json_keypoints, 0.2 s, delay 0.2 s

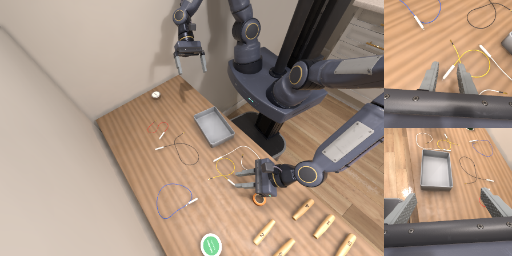R 420 -90 198, 21 77 -60, 95 -4 30, 110. L 484 380 64, 61 -46 -64, -60 -80 -1, 31. Camera 675 501 701, -19 -53 -83, -89 45 -8
{"right": {"points": [394.4, -182.6, 269.6, 358.1, -87.4, 178.8, 482.2, -92.3, 217.2]}, "left": {"points": [410.8, 434.7, 141.6, 468.9, 359.3, 64.2, 499.6, 400.0, 64.4]}}

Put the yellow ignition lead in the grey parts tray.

{"right": {"points": [394.5, -182.4, 269.5, 358.3, -87.1, 178.7, 482.3, -91.9, 217.2]}, "left": {"points": [415.3, 431.6, 123.3, 472.2, 355.3, 45.9, 503.5, 395.6, 46.0]}}
